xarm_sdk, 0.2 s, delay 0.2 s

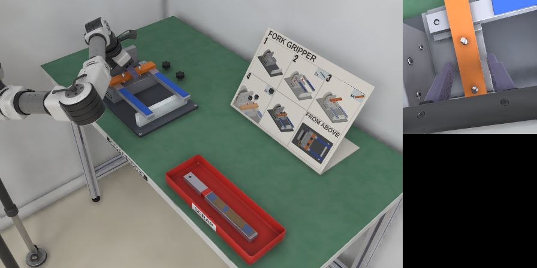R 693 124 80, 42 14 -90, 29 -96 -1, 50. Base. Camera 438 -1140 949, 28 68 -68, 92 -38 0
arm.set_servo_cartesian([693.0, 124.3, 80.0, -179.5, -25.9, 16.9])
arm.set_gripper_position(390)
base.move(0.0, 0.0, 0.0)

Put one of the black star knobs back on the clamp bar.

arm.set_servo_cartesian([710.1, 124.0, 122.3, -182.9, -23.0, 25.0])
base.move(0.0, -0.1, 0.0)
